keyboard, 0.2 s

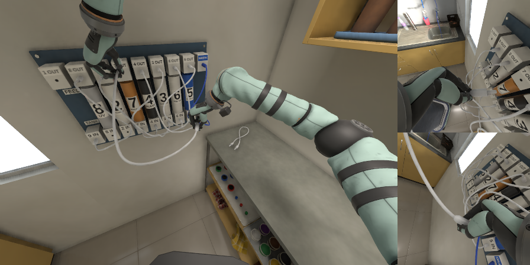R -5 304 389, -1 100 -1, -96 0 29, 0, tips 10 36 102, 15 41 103, 5 37 53. L -219 99 376, 1 75 66, 75 -44 49, 0, tips 11 -31 105, 18 -42 105, 3 -41 105. Base. Head 4 38. Camera 1504, 0 64 77, 100 0 0

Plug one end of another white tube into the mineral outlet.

R> w1 L> w1
